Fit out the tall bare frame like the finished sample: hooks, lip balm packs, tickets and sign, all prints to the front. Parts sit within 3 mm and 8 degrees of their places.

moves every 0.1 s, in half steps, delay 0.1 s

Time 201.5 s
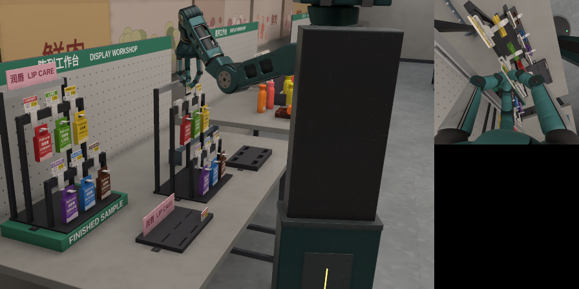C518 R481578656502600499515499401000t500493652i510506653m494504652e519563604

R498510500
R496516500502498502500
R498518500504498502500
R498516500
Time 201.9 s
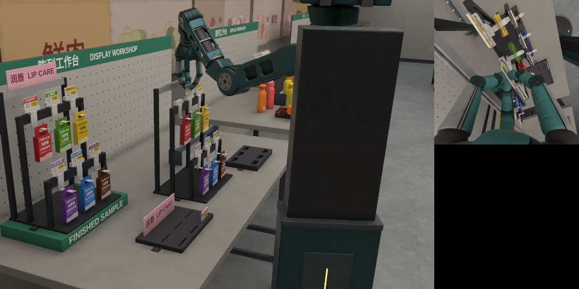C518 R481581656501600500516500401000t500493652i510506653m494504652e520565604

R498514500
R498512500
R498508502
hold
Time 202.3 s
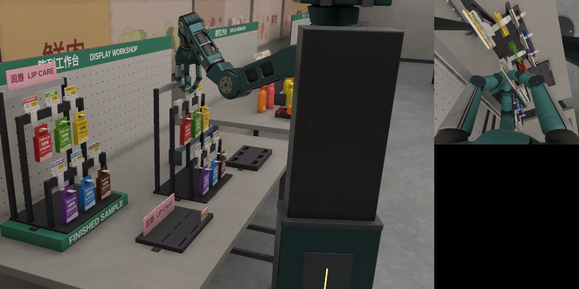C518 R480583656500600501516501401000t500493652i510506653m494504652e521567603

hold
hold
Rt500505497i492496495m507496496
Rt500501500i499500500m501500500
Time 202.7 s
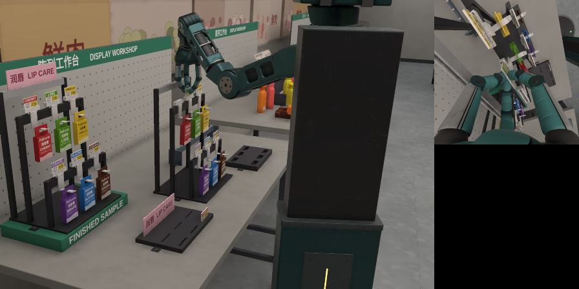C518 R480584656500600501516501401000t500493652i510506653m494504652e521567603

Rt500499500i501500500m499500500
Rt500498500i501501500m499501500
Rt500498499i501501499m498501499
Rt500497499i502501499m498501499
Rt500492500i505503499m494504500
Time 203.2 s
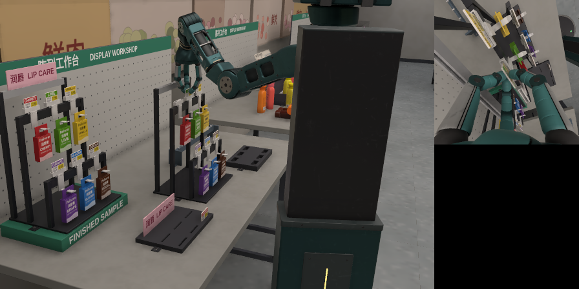C518 R480584656500600501516501401005t500491652i512507653m492505652e520567603

Rt500494501i504502500
R502500500i501501500
hold
hold
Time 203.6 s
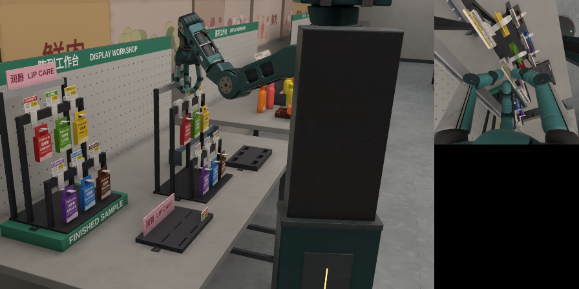C518 R480584656500600501516501401016t500484653i516509653m486508652e521567603

hold
hold
hold
R500482498t500497500i502501500m497501500
